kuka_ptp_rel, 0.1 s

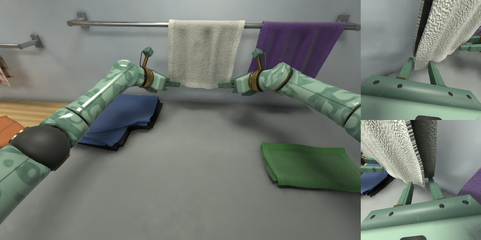R joints 100 21 -89 45 -63 32 -50, 826 -114 966, 68 60 -41, 67 -75 1, 40. L joints 86 13 -47 43 93 -48 -22, 827 92 961, 68 -61 -41, -67 -74 -1, 40. Torso joints 211. Base. Head 5 38. Camera 210 8 1256, 79 7 -62, 9 -100 0

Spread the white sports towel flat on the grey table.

R: PTP_REL {A1 0.03, A2 0.05, A3 -0.04, A4 0.07, A5 -0.02, A6 -0.01, A7 0.09}
R: GRIP(0.0)
L: PTP_REL {A1 0.00, A2 0.02, A3 -0.02, A4 0.06, A5 -0.03, A6 -0.02, A7 0.09}
L: GRIP(29.6)
